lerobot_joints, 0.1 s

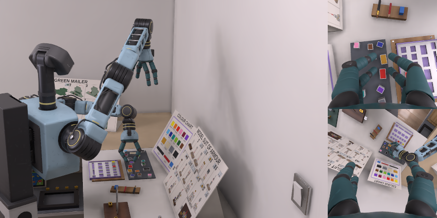R joints 142 -7 -125 32 -30 116 126, 473 -33 463, 0 0 -100, 0 100 0, 112, tips 19 -66 131, 19 66 131, -19 66 131, -19 -66 131. L joints 74 33 -81 86 104 -79 15, 464 46 67, -24 -41 -88, -82 57 -4, 23, tips 19 20 131, 19 -20 131, -19 -20 131, -19 19 131. Torso joints 643. Base. Camera -627 -1516 931, 60 73 -31, 78 -63 2
{"right_j1.pos": 141.7, "right_j2.pos": -7.2, "right_j3.pos": -124.7, "right_j4.pos": 31.8, "right_j5.pos": -30.3, "right_j6.pos": 115.7, "right_j7.pos": 126.5, "right_grip.pos": 100, "right_thumb_x.pos": 18.6, "right_thumb_y.pos": -65.9, "right_thumb_z.pos": 131.1, "right_index_x.pos": 18.6, "right_index_y.pos": 65.7, "right_index_z.pos": 131.2, "right_middle_x.pos": -18.6, "right_middle_y.pos": 65.7, "right_middle_z.pos": 131.2, "right_ring_x.pos": -18.6, "right_ring_y.pos": -65.8, "right_ring_z.pos": 131.2, "left_j1.pos": 74.5, "left_j2.pos": 32.8, "left_j3.pos": -80.7, "left_j4.pos": 86.5, "left_j5.pos": 103.6, "left_j6.pos": -79.5, "left_j7.pos": 14.9, "left_grip.pos": 21, "left_thumb_x.pos": 18.6, "left_thumb_y.pos": 19.7, "left_thumb_z.pos": 131.1, "left_index_x.pos": 18.6, "left_index_y.pos": -19.6, "left_index_z.pos": 131.0, "left_middle_x.pos": -18.6, "left_middle_y.pos": -19.8, "left_middle_z.pos": 131.2, "left_ring_x.pos": -18.6, "left_ring_y.pos": 19.3, "left_ring_z.pos": 130.9, "t1.pos": 642.6, "forward.pos": 0.0, "left.pos": 0.0, "turn_left.pos": 0.0}

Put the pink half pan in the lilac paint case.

{"right_j1.pos": 141.9, "right_j2.pos": -7.2, "right_j3.pos": -124.6, "right_j4.pos": 32.0, "right_j5.pos": -30.2, "right_j6.pos": 115.6, "right_j7.pos": 126.6, "right_grip.pos": 100, "right_thumb_x.pos": 18.6, "right_thumb_y.pos": -65.8, "right_thumb_z.pos": 131.2, "right_index_x.pos": 18.6, "right_index_y.pos": 65.7, "right_index_z.pos": 131.2, "right_middle_x.pos": -18.6, "right_middle_y.pos": 65.7, "right_middle_z.pos": 131.2, "right_ring_x.pos": -18.6, "right_ring_y.pos": -65.7, "right_ring_z.pos": 131.2, "left_j1.pos": 78.1, "left_j2.pos": 10.6, "left_j3.pos": -83.5, "left_j4.pos": 67.2, "left_j5.pos": 98.9, "left_j6.pos": -82.2, "left_j7.pos": 15.8, "left_grip.pos": 21, "left_thumb_x.pos": 18.6, "left_thumb_y.pos": 19.7, "left_thumb_z.pos": 131.1, "left_index_x.pos": 18.6, "left_index_y.pos": -19.6, "left_index_z.pos": 131.0, "left_middle_x.pos": -18.6, "left_middle_y.pos": -19.2, "left_middle_z.pos": 130.5, "left_ring_x.pos": -18.6, "left_ring_y.pos": 19.7, "left_ring_z.pos": 131.0, "t1.pos": 642.6, "forward.pos": -0.1, "left.pos": 0.1, "turn_left.pos": 0.0}
